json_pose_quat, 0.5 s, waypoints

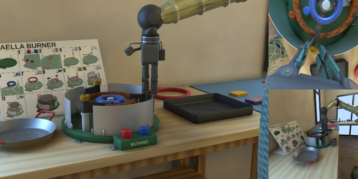R 680 9 118, 0 0 -100, 78 -63 0, 32. Base. Camera -290 748 406, 80 -55 -24, -57 -82 0
{"arm": {"position": [0.680, 0.009, 0.118], "rotation": [0.001, -0.903, -0.430, 0.001], "gripper": 0.032}, "base": [0.000, 0.000, 0.000]}

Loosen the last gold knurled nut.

{"arm": {"position": [0.674, 0.017, 0.118], "rotation": [0.000, -0.903, -0.430, 0.001], "gripper": 0.031}, "base": [0.000, 0.000, 0.001]}
